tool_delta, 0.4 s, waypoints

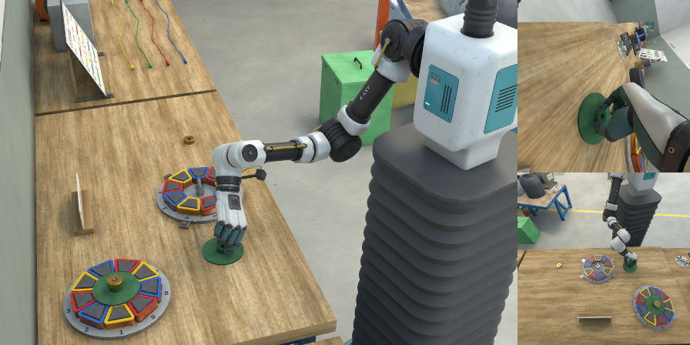R -91 1075 1235, -37 91 -18, 44 0 -90, 15, tips 15 25 123, 16 67 124, 7 44 71, -10 40 63, -21 39 57. Base. Camera 1093, 0 57 82, 100 0 0

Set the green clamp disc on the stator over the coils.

R485482461502500506486t501505499i500495499m500500495r500500496l501500498 B500500500
